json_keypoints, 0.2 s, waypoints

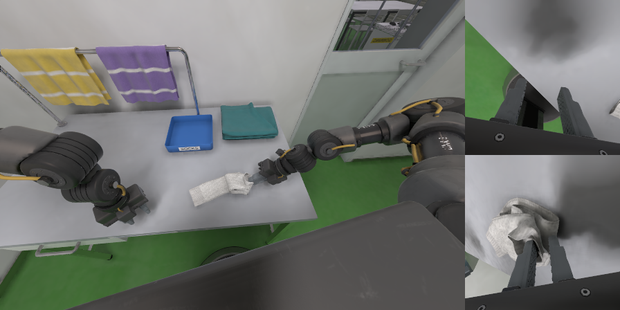R 398 -182 834, 18 64 -75, -21 -72 -67, 18. L 350 233 885, 0 1 -100, 43 -90 -1, 42. Base. Head -15 52. Camera 123 -20 1399, 59 -16 -79, -26 -97 0
{"right": {"points": [376.0, -258.8, 924.0, 401.5, -168.4, 847.0, 393.7, -195.4, 821.9]}, "left": {"points": [350.4, 231.9, 1005.0, 363.7, 205.0, 884.8, 337.0, 260.6, 885.2]}, "base": [0.0, 0.0, 0.000], "head": [-0.261, 0.908]}

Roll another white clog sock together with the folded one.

{"right": {"points": [372.8, -272.9, 928.4, 397.8, -182.4, 851.3, 390.2, -209.5, 826.3]}, "left": {"points": [350.4, 232.1, 1004.9, 363.6, 205.1, 884.7, 337.0, 260.8, 885.1]}}
